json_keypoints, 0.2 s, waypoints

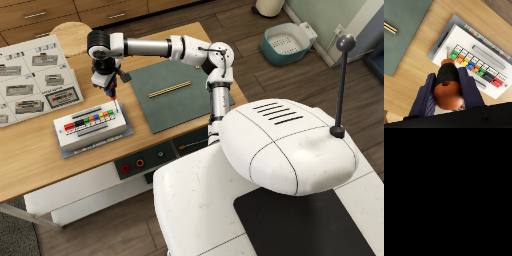R 691 205 249, 1 2 -100, -74 67 0, 31. Base. Camera 74 230 1118, 38 -24 -89, -40 -91 8
{"arm": {"points": [689.3, 202.4, 369.3, 709.7, 187.7, 249.2, 672.0, 221.9, 249.4]}, "base": [0.0, 0.0, 0.000]}

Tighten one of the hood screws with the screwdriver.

{"arm": {"points": [689.1, 202.4, 368.7, 706.1, 190.8, 248.7, 675.6, 218.7, 248.8]}, "base": [-0.1, 0.0, 0.000]}
